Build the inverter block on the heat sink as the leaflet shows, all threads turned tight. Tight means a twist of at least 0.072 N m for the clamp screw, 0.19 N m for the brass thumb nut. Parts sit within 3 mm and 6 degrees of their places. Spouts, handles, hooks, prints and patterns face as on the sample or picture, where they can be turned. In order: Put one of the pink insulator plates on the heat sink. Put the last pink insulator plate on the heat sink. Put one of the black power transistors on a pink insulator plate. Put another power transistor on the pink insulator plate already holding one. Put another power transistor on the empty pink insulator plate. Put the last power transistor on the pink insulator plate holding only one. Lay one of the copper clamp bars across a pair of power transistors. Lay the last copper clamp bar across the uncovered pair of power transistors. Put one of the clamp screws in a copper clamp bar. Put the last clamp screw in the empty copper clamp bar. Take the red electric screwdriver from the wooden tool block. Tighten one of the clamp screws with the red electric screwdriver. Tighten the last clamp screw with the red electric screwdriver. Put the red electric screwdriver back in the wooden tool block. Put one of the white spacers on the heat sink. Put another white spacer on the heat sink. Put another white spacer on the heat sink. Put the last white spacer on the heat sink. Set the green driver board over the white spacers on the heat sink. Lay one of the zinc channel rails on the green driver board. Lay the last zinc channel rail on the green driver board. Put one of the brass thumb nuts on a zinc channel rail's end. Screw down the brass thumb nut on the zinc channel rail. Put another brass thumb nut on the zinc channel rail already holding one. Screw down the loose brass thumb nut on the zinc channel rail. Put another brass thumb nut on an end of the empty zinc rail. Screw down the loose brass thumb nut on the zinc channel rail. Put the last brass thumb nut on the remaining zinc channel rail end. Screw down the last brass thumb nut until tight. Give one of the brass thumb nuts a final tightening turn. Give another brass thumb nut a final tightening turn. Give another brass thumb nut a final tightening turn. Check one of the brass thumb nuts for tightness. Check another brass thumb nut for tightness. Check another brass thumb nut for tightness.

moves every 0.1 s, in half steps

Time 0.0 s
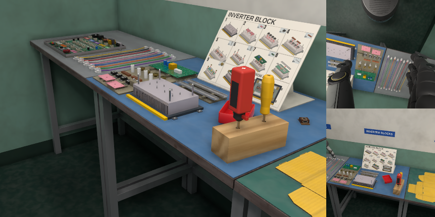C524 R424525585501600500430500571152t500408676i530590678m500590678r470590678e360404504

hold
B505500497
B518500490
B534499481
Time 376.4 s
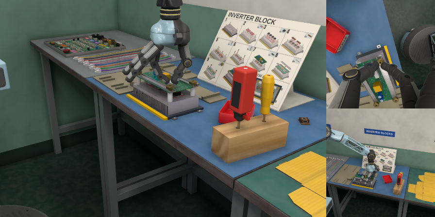C524 R505586505500600500403500474003t500484677i530626656m500510677r470629653e418455549

R500500500500410500500
R502500500502406500500
R500498500502404500500
R500498500500404500500
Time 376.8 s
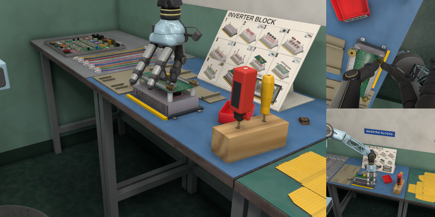C524 R505586505500600500444500417003t500484677i530626656m500510677r470629653e418449539

R498500502500404500500
R500500500500406500500
R500500498502406500500
R500500500502404500500
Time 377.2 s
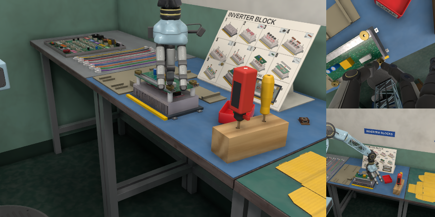C524 R505586505500600500512500401003t500484677i530626656m500510677r470629653e418445529

R500500500500404500500
R498500500500406500500
R500500498502406500500
R500500498502406500500
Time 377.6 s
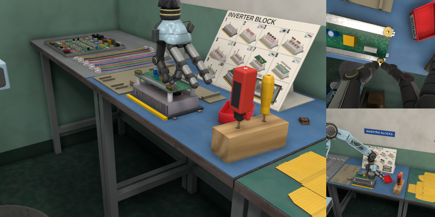C524 R505586505500600500574500433002t500484677i530626656m500510677r470629653e418442520

R500500498500404500500
R498500502500404500500
R500500500502406500500
R500500498502406500500
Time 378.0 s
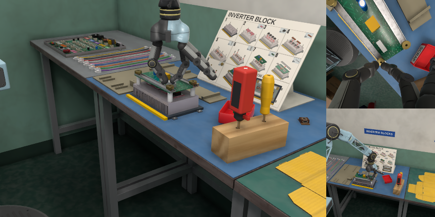C524 R505586505500600500600500498002t500484677i530626656m500510677r470629653e418441511

R500500498500404500500
R500500500500404500500
R500500500500404502500
R500500500500406502500
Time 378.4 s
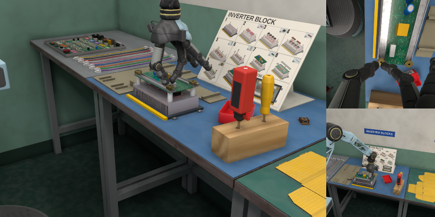C524 R505586505500600500576500565002t500484677i530626656m500510677r470629653e418440503

R500500500502406500500
R500500500502404500500
R500500498500404500500
R500500500500406500500
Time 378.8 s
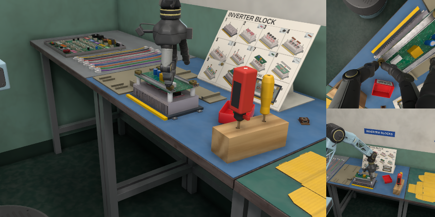C524 R505586505500600500515500599002t500484677i530626656m500510677r470629653e419440495

R498500500500406500500
R500500500502404500500
R500502500502404500500
R500500500500404500500e504504469
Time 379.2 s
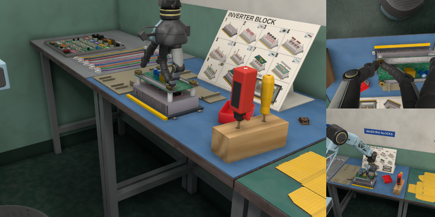C524 R505586505500600500446500584002t500484677i530626656m500510677r470629653e419440487

R500500500500404500500
R500500502500406500500
R500500500500406500500
R500500500502412500500
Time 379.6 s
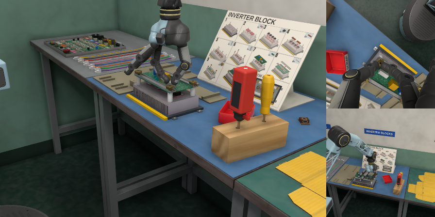C524 R505586505500600500404501529002t500484677i530626656m500510677r470629653e420441480

R500500500502422500500
R500506498500438500500
R498510500500452500500
R498514502500472500500e511514475
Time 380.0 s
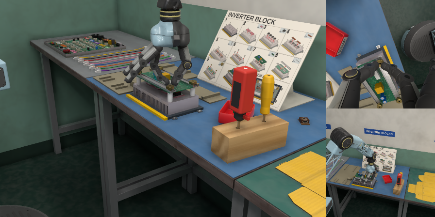C524 R505587505500600500401500486002t500484677i530626656m500510677r470629653e421443474

R500514502e511514476
R500512500500514500500
R500514498500532500500
R500514498500552500500
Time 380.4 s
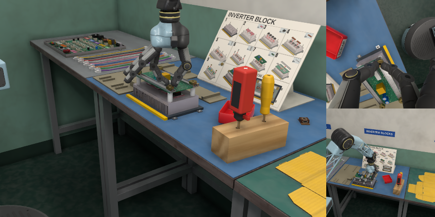C524 R505588505501600500400501499002t500484677i530626656m500510676r470629653e422444472

R500514498500568502500
R500514498500582502500
R500514498500592500500
R500514498498598500500
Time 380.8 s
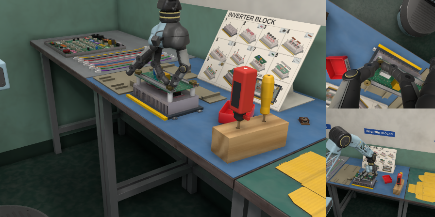C524 R505588505501600500413500549002t500484677i530626656m500510676r470629653e421443479

R500514498498600502500
R500514498500598502500
R500514496500598500500
R500514496498600500500
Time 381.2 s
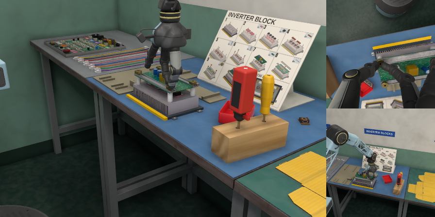C524 R505588505501600501466499594002t500485677i530626656m500510676r470629653e421441487

R500514496498600502500
R500514496498598502500
R500514496498598500500
R500514496498598500500
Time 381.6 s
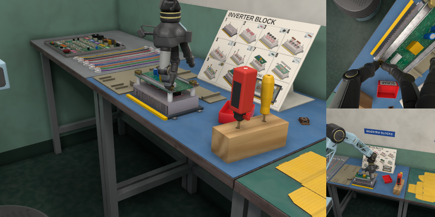C524 R505588505500600500545499589002t500485677i530626656m500511676r470629653e420441496

R498514496498598500500
R498514496498600502500
R498514496498600502500
R498514496498598500500
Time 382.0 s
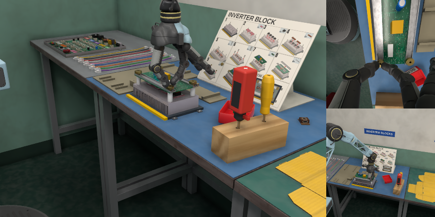C524 R505588505500600501593499538002t500485677i530626656m500511676r470629653e420441504

R498514496498598500500
R498512496498598502500
R498512496498598502500
R496512497498600502500
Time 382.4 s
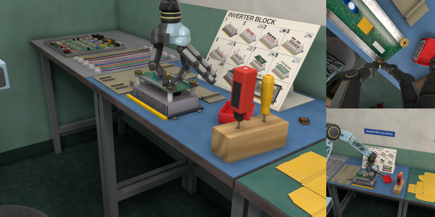C524 R505588505500600500595500468002t500485677i530626656m500510676r470629653e419442512

R496512497500600500500
R498512498500598500500
R496512500498600502500
R498512500498602502500
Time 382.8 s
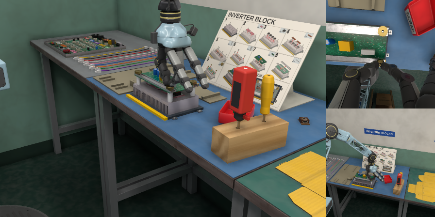C524 R505588505500600500549500413001t500485677i530626656m500509676r470629653e419443521

R498512500498600500500
R498512500498600500500
R498512500500600502500
R498512500500598500500
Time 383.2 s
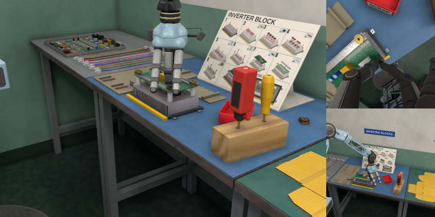C524 R505588505500600501478501402001t500484677i530626656m500509676r470629653e419446530

R500512500498598500500
R500512502498598502500
R500510502498598502500
R500510500498598500500
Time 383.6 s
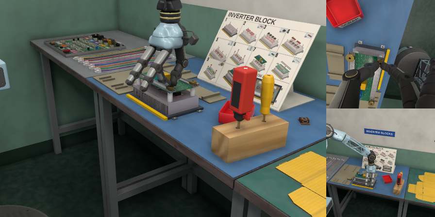C524 R505588505500600500420500440001t500484677i530626656m500509676r470629653e419451540

R500512500498598500500
R502510500500592500500e508544564
R502510498500584500500e507544562
R502510498498568500500
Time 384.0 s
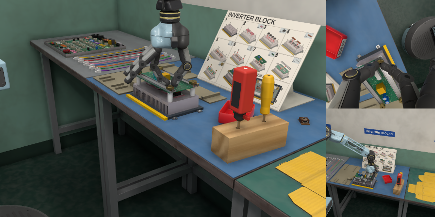C524 R505588505500600500400500500001t500485677i530626656m500509676r470629653e419458552

R502510498498552500500
R502510498500532500500
hold
hold
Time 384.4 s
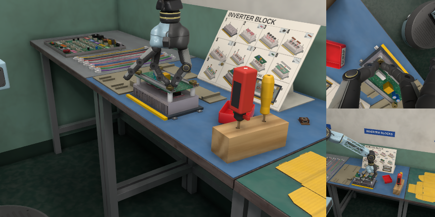C524 R505588505500600500402500519001t500485677i530626656m500509676r470629653e419460556

R500498498
R500486498498498500500
R502486498500486500500
R502492500500468500500
